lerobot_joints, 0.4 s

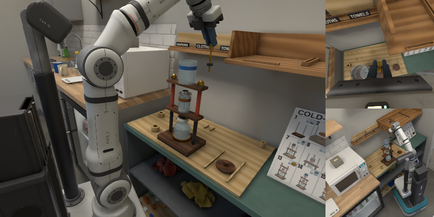R joints -7 -5 60 2 89 -2, 477 56 497, 57 10 -81, 16 -99 -1, 15. Torso joints 247. Base. Camera -2 -472 520, 43 81 -40, 89 -46 4
{"j1.pos": -6.7, "j2.pos": -4.5, "j3.pos": 60.4, "j4.pos": 1.7, "j5.pos": 88.6, "j6.pos": -1.6, "grip.pos": 13, "t1.pos": 247.1, "forward.pos": 0.0, "left.pos": 0.0, "turn_left.pos": 0.0}

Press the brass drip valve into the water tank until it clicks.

{"j1.pos": -16.8, "j2.pos": 5.1, "j3.pos": 36.9, "j4.pos": 1.8, "j5.pos": 106.1, "j6.pos": -1.1, "grip.pos": 0, "t1.pos": 247.1, "forward.pos": 0.0, "left.pos": 0.0, "turn_left.pos": 0.0}
